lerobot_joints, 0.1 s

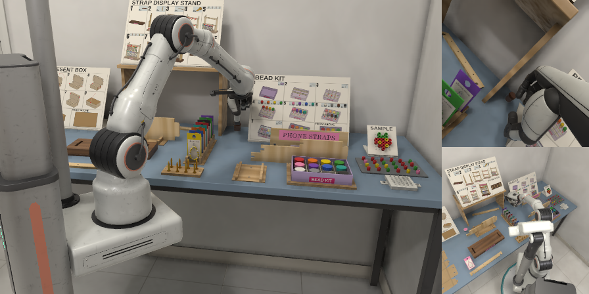R joints -20 31 90 64 34 -106, 719 380 90, 23 22 -95, 48 82 31, 22, tips 24 36 155, 24 97 156, 9 62 105, -14 57 94, -30 55 85. Torso joints 401. Base. Camera -269 -928 543, 54 77 -34, 82 -57 1
{"j1.pos": -20.1, "j2.pos": 30.8, "j3.pos": 89.8, "j4.pos": 63.7, "j5.pos": 34.0, "j6.pos": -106.3, "grip.pos": 16, "thumb_x.pos": 23.9, "thumb_y.pos": 36.3, "thumb_z.pos": 154.6, "index_x.pos": 24.2, "index_y.pos": 97.1, "index_z.pos": 156.4, "middle_x.pos": 9.2, "middle_y.pos": 61.9, "middle_z.pos": 105.3, "ring_x.pos": -13.8, "ring_y.pos": 57.1, "ring_z.pos": 93.8, "little_x.pos": -30.2, "little_y.pos": 55.0, "little_z.pos": 84.9, "t1.pos": 400.7, "forward.pos": 0.0, "left.pos": 0.0, "turn_left.pos": 0.0}

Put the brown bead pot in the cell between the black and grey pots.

{"j1.pos": -20.6, "j2.pos": 31.2, "j3.pos": 89.4, "j4.pos": 63.9, "j5.pos": 33.4, "j6.pos": -106.5, "grip.pos": 16, "thumb_x.pos": 24.0, "thumb_y.pos": 35.6, "thumb_z.pos": 154.6, "index_x.pos": 24.2, "index_y.pos": 97.5, "index_z.pos": 156.4, "middle_x.pos": 9.2, "middle_y.pos": 62.0, "middle_z.pos": 105.0, "ring_x.pos": -13.9, "ring_y.pos": 57.2, "ring_z.pos": 93.4, "little_x.pos": -29.7, "little_y.pos": 55.5, "little_z.pos": 84.6, "t1.pos": 400.7, "forward.pos": -0.1, "left.pos": 0.0, "turn_left.pos": 0.0}
